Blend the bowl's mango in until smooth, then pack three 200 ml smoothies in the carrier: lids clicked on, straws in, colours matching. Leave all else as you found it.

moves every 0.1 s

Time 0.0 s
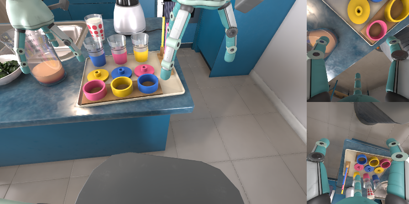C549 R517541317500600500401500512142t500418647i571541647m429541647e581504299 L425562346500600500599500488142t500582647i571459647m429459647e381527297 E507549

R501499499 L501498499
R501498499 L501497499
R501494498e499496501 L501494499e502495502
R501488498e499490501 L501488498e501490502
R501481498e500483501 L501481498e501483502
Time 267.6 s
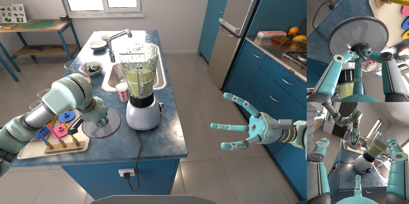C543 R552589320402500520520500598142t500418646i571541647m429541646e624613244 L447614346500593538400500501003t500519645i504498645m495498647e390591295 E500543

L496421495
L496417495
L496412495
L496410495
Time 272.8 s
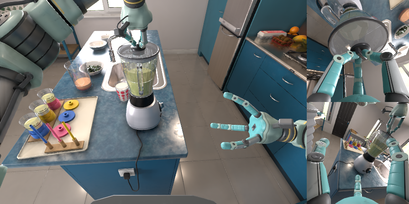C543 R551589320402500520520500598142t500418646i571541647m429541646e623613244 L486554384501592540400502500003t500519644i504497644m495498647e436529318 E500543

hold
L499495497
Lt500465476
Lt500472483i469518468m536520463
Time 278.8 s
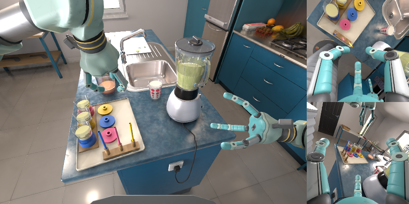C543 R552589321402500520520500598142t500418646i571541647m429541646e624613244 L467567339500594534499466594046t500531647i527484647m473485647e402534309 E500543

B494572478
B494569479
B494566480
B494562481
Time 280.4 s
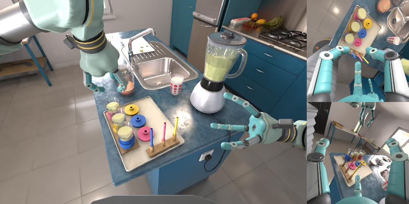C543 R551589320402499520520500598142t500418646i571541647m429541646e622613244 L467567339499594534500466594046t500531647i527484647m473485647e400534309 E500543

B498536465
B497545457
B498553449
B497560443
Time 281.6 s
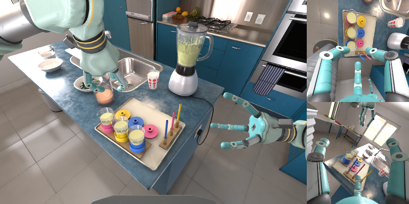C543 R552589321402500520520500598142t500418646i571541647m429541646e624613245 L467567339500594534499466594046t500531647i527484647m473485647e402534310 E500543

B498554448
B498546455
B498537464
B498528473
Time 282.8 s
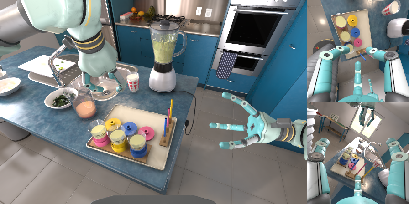C543 R550589321402499520520500598142t500418646i571541647m429541646e621613246 L466567340499594534499466594046t500531647i527484647m473485647e399535310 E500543

B526553424
B527553423
B525550426
B522545432
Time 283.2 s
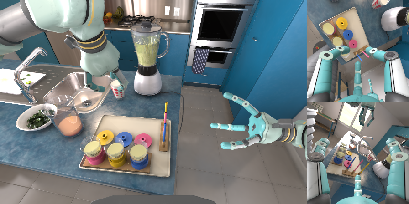C543 R552589321402500520520500598142t500418646i571541647m429541646e625613244 L467567339500594534499466594046t500531647i527484647m473485647e403534309 E500543

B519538443
B515530456
B509520471
hold
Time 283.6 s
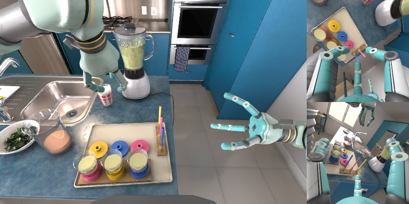C543 R552589320402500520520500598142t500418646i571541647m429541646e624613242 L467567339500594534499466594046t500531647i527484647m473485647e403534309 E500543

hold
hold
hold
hold
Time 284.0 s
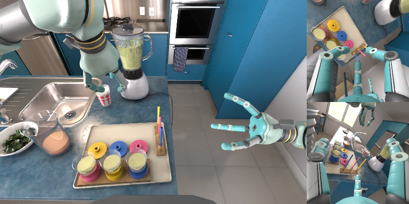C543 R551589320402499520520500598142t500418646i571541647m429541646e623613244 L467567339499594534500466594046t500531647i527484647m473485647e401534309 E500543

hold
hold
hold
hold
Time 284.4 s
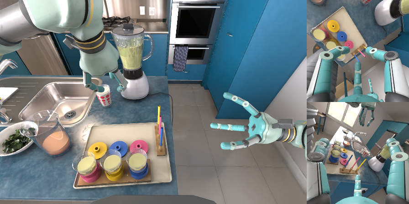C543 R551589320402500520520500598142t500418646i571541647m429541646e624613244 L467567339500594534499466594046t500531647i527484647m473485647e402534309 E500543

hold
hold
hold
hold
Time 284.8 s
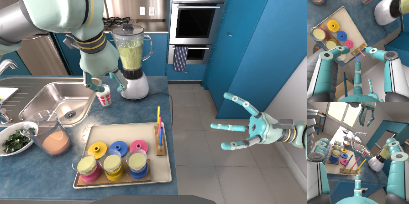C543 R551589320402499520520500598142t500418646i571541647m429541646e623613244 L467567339499594534500466594046t500531647i527484647m473485647e401534309 E500543

hold
L495507501499500499500
L491516503497500499500
L483535507494501498500
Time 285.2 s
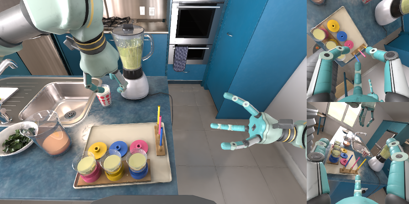C543 R551589320402500520520500598142t500418646i571541647m429541646e623613244 L466569339500594533499467594046t500531647i527484647m473485647e401536309 E500543

L476551510491501498500
L468566510489501497500
L463573507488501498500e476571488
L460576502488501498500e475571482
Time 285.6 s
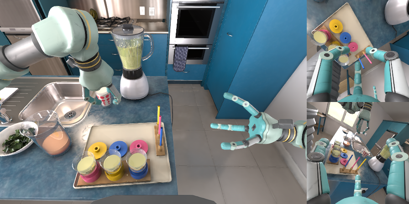C543 R551589320402500520520500598142t500418646i571541647m429541646e623613244 L460583342502597525500475597046t500531647i527484647m473485647e394552307 E500543

L458576497488500500500e475567477
L457576491488500501500e477562473
L456574486489500502500e477557469
L456573481489500502500
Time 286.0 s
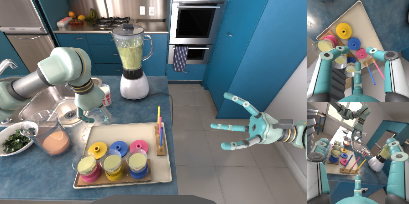C543 R552589320402500520520500598142t500418646i571541647m429541646e624613244 L446609341503599510500490599046t500531647i527484647m473485647e387572300 E500543

L457572478490500503500
L466573481492500502500
L477571486495500502500
L488561492e504544479
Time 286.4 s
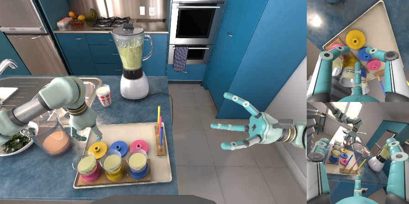C543 R552589320402500520520500598142t500418646i571541647m429541646e624613244 L435632335501600501500499600046t500531647i527484647m473485647e382586290 E500543

L495546495e507535486
L498528498
hold
L500504499
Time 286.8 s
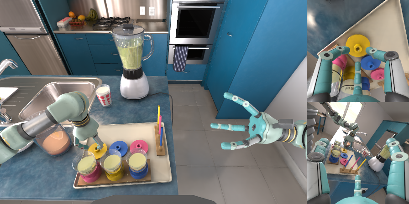C543 R552589320402500520520500598142t500418646i571541647m429541646e624613244 L434644334500600500500500600046t500531647i527484647m473485647e383595286 E500543

hold
hold
hold
hold
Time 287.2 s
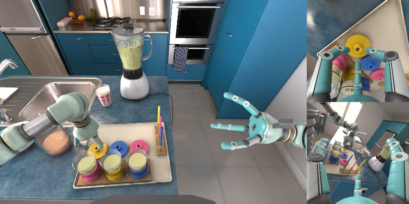C543 R552589320402500520520500598142t500418646i571541647m429541646e624613244 L434644334500600500500500600046t500531647i527484647m473485647e383595286 E500543

hold
L500499500
hold
hold
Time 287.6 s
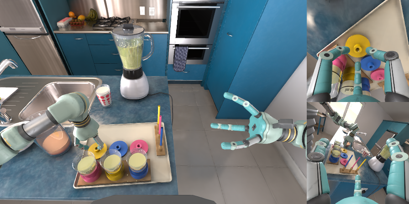C543 R552589320402500520520500598142t500418646i571541647m429541646e624613244 L434644334500600500500500600046t500531647i527484647m473485647e383595286 E500543

hold
hold
L500505499
L500512498500501500500
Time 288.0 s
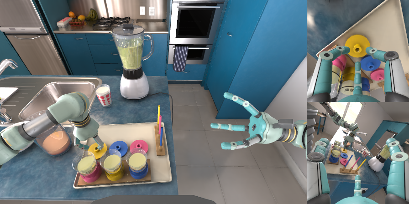C543 R552589320402500520520500598142t500418646i571541647m429541646e624613244 L434644334500600500500500600046t500531647i527484647m473485647e384595286 E500543

L500520498
L500525498
L500523498
L500517498
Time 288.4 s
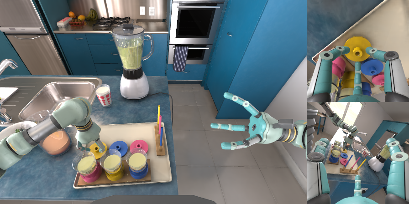C543 R552589320402500520520500598142t500418646i571541647m429541646e624613244 L434651334500600500501500600046t500531647i527484647m473485647e385600284 E500543

L500510499500500501500
hold
L500501499
L499499499500500500500
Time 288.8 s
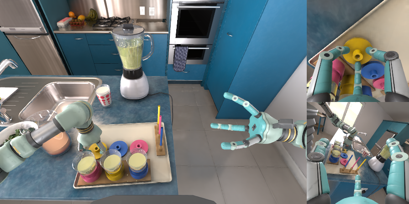C543 R552589320402500520520500598142t500418646i571541647m429541646e624613244 L434654334500600500501500600046t500531647i527484647m473485647e386601283 E500543

hold
hold
Lt500496500i495503500m504502500
Lt500488500i489507500m511506500
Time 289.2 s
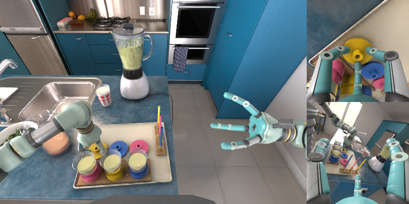C543 R552589320402500520520500598142t500418646i571541647m429541646e624613244 L434654334500600500501500600044t500530647i526485647m474485647e386601283 E500543

Lt500488500i488507499m511506500
Lt500488500i489507499m511506500
Lt500496498i494504497m506503497
Lt500489494i484509491m516509491
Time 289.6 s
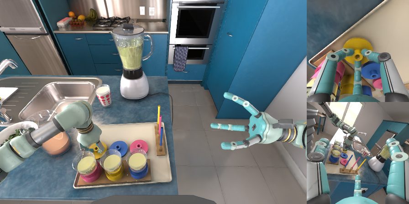C543 R552589320402500520520500598142t500418646i571541647m429541646e624613244 L434654334500600500501500600021t500519647i516491647m483490648e386601283 E500543

Lt500480488i474515481m526515481
Lt500475486i469517477m530518477
L500498499
L500493499m529516479
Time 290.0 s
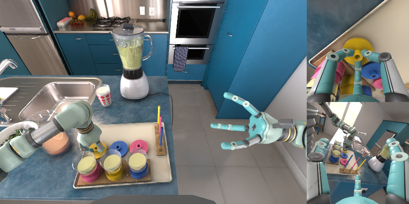C543 R552589320402500520520500598142t500418646i571541647m429541646e624613244 L434654334500600500501500600018t500517645i515491646m485492645e386601283 E500543

L500484499
L500469499m530515479
L500455499
L500444499
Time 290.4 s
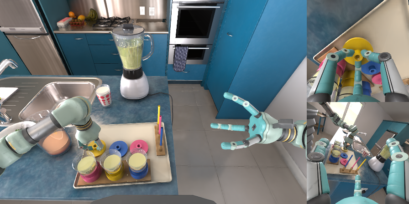C543 R552589320402500520520500598142t500418646i571541647m429541646e624613244 L434647334500600500501500600018t500516645i515491646m485492645e384597285 E500543

L500438499e492460517
L499435499
L502435497
L510443489
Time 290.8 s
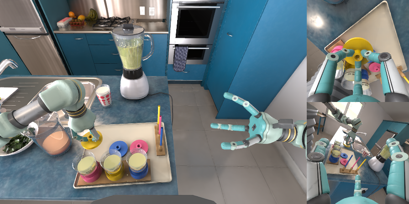C543 R552589320402500520520500598142t500418646i571541647m429541646e624613244 L434629334500600500501500600018t500516645i515491646m485492645e381584290 E500543

L522455478
L538471463
L551484452i470519477m530514479
L559493445
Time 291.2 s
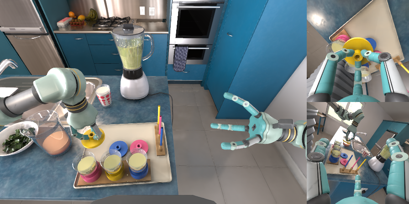C543 R552589320402500520520500598142t500418646i571541647m429541646e624613244 L444617326500600500501500600018t500516645i515491646m485492645e383574295 E500543

L558499445e532497529
L544507457
L527513473
L512513487
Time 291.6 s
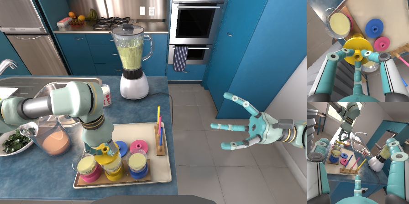C543 R551589320402499520520500598142t500418646i571541647m429541646e623613244 L458619312499600500501500600018t500516645i515492646m485492645e390573303 E500543

hold
hold
hold
hold
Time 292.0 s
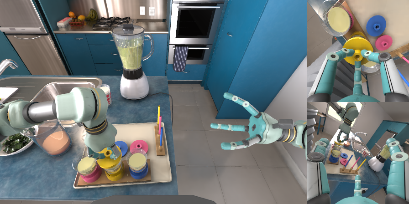C543 R552589320402500520520500598142t500418646i571541647m429541646e624613244 L460621311500600500501500600018t500516645i515492646m485492645e392575303 E500543

hold
hold
L500501498
L500505498
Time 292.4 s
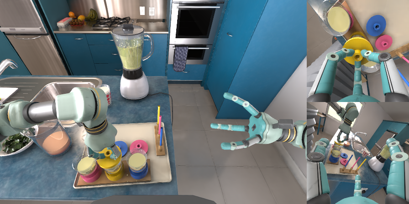C543 R551589320402500520520500598142t500418646i571541647m429541646e623613244 L460621311500600500501500600018t500516645i515492646m485492645e392576303 E500543

L500509498500499499500
L500513498
L500515499
L500516499
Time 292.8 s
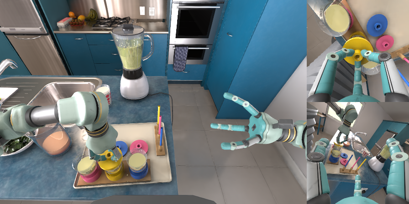C543 R552589320402500520520500598142t500418646i571541647m429541646e623613244 L460625311500600500500500600018t500516645i515492646m485492645e392579302 E500543

L500516499501500500500
L500515498
L499516498
L500517498i469517478m529517479
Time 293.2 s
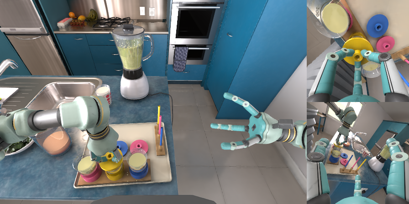C543 R552589321402500520520500598142t500418646i571541647m429541646e623613245 L460627312500600501500499600018t500516645i515492645m486492645e392581302 E500543

hold
L499513499
L499507498
L499499498
